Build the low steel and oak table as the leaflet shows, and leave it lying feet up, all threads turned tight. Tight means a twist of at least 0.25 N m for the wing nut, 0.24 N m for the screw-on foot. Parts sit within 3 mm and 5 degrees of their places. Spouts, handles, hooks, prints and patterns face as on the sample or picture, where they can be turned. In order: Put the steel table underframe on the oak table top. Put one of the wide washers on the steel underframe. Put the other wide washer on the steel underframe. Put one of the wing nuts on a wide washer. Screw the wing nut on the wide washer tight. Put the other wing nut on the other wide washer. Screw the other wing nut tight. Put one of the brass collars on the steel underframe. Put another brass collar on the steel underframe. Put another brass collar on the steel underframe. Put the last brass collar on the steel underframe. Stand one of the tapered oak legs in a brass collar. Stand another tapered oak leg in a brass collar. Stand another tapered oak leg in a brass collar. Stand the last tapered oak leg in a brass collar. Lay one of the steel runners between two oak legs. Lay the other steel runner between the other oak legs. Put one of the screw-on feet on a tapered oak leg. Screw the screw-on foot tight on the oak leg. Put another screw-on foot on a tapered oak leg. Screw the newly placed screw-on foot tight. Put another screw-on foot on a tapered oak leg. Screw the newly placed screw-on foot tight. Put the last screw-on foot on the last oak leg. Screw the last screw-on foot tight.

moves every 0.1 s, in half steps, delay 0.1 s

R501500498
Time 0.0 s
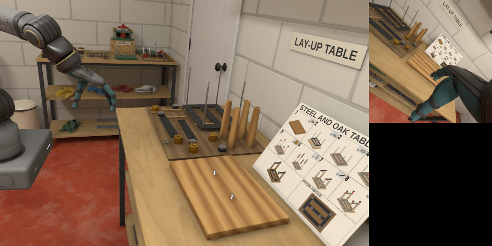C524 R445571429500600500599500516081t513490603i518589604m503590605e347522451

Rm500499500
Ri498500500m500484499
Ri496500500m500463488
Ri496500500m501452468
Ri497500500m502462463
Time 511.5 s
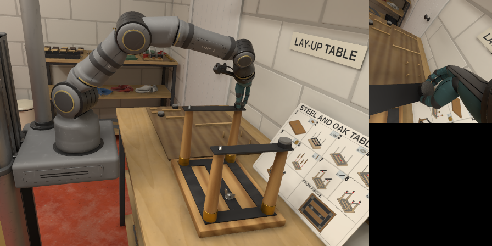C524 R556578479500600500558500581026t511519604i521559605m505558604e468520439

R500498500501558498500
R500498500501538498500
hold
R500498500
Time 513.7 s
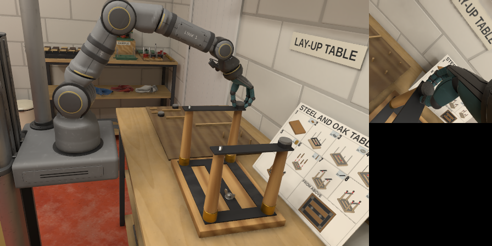C524 R556578479500600500598500522027t512519604i519559605m505558604e458513451

R502498501500510500500
Rt512532487m500486495
hold
hold
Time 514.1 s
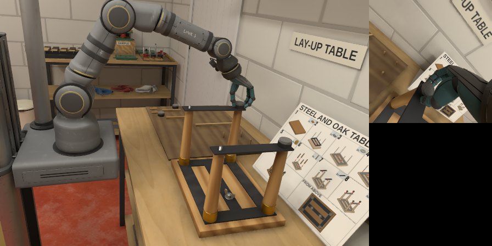C524 R556578479500600500599500517027t511519604i520559605m505558605e457513451

Rt509525492i499488497m499489496
Rt503509498i499496499m500496499
Rt500499500i500501500m500501500
Rt500499500m500501500
Rt501499500i500502500m500502500
Rt501499500i500503500m500502500
Rt502494500i500506500m500506500
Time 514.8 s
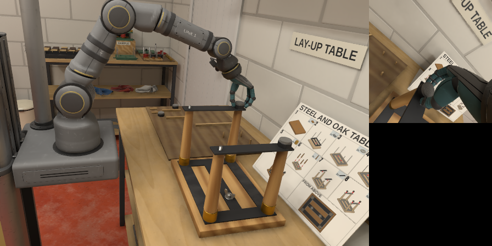C524 R556578479500600500599500516032t510516604i520561605m505560605e457513452

Rt503492500i500508500m500508500
Rt503494500i500505500m500506500
Rt502498500i500502500
Rt501501500
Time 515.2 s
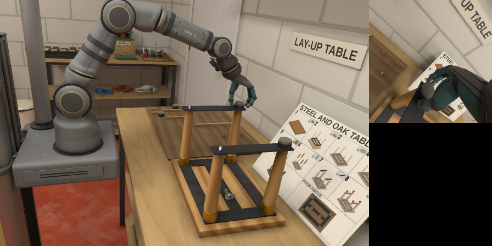C524 R556578479500600500599500516044t513511604i520568605m505568605e457513452

hold
hold
Rt500501500
hold
R501502498
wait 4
R500482500
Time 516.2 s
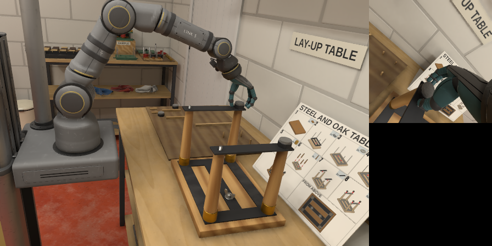C524 R556578479500600500599500516044t513511604i520568605m505568605e458513452

R499462504t500499500i500502500m500502500
R496442523
R491438548500498500500i500501500m500501500
R474462577500496500500
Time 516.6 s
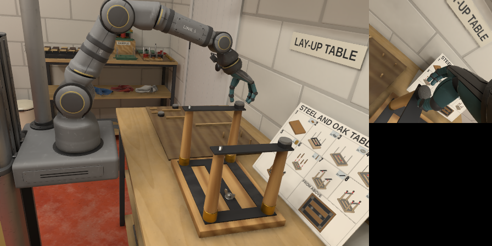C524 R556571482500600500599500516046t513510604i520569605m505569605e456513452

R453494599500492500500
R436524611500490500500
R425540614500488500500
R422550615500488500500
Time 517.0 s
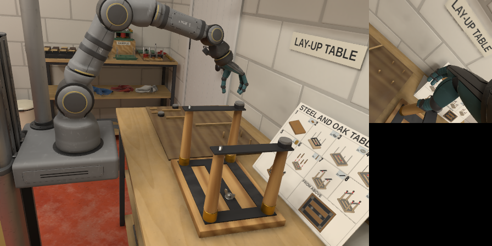C524 R547572498500600500598500521046t513510604i520569605m505569605e453511456

R420552613501488498500
R420556613501490498500
R419556612501490498500
R419558612500488500500
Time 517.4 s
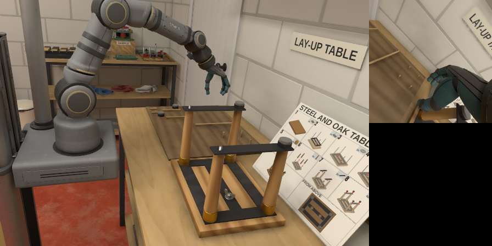C524 R535581516501600500596499526046t513510604i520569605m505569605e450511461

R420558610500488500500
R421558609500488500500
R420558608500488500500
R419558609501488498500
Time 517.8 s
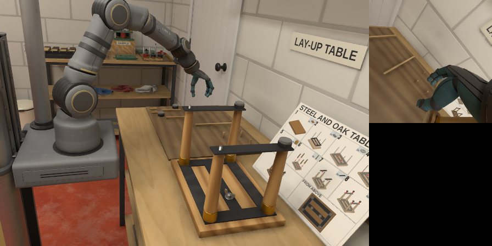C524 R522590533501600500595499533046t513510604i520569605m505569605e449513468

R419558609501488498500e500528555
R419560609501488498500e501532561
R420560608502488501500
R421562606500488500500
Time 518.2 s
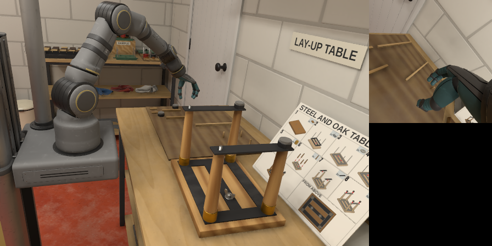C524 R509600551502600500592498539046t513510604i520569605m505569605e449518477

R421564606501488498500
R423566607501488498500
R422568605503488500500
R424570603503488500500
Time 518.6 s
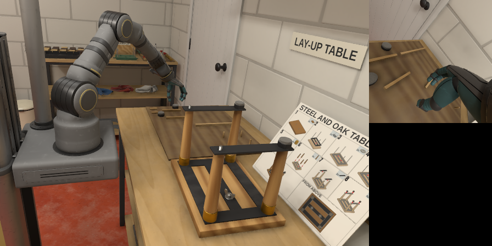C524 R497610568502600500590498544046t513510604i520569605m505569605e448526489

R425572602503488500500
R433572592501488498500
R444572579501490498500
R462564554501492498500
